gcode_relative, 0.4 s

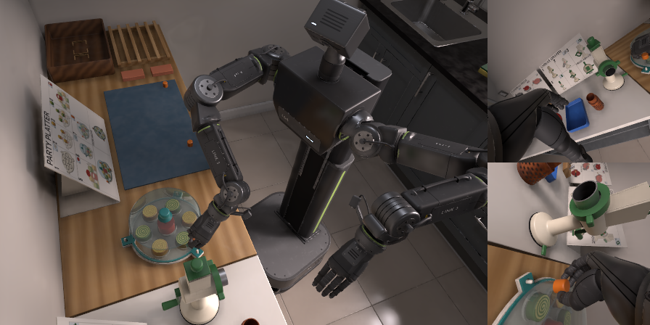R 570 67 110, 25 -44 -86, 86 50 0, 15, tips 13 25 104, 21 53 105, 5 51 105, -8 35 47, -18 35 43. L 417 403 311, 0 0 -100, -100 0 0, 81, tips 13 10 103, 18 -89 104, 3 -90 105, -11 -90 102, -24 -88 86. Base. Camera 805 476 1062, -43 -45 -78, -78 62 8

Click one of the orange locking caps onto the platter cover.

T1 G91 G1 X-0.2 Y0.6 Z-38.2 A-0.2 B0.0 C0.0 S0.6
T1 M100 (index) -0.9 -1.0 -0.4
T1 M100 (ring) -0.4 0.9 -0.9
T2 G91 G1 X0.0 Y-0.3 Z0.1
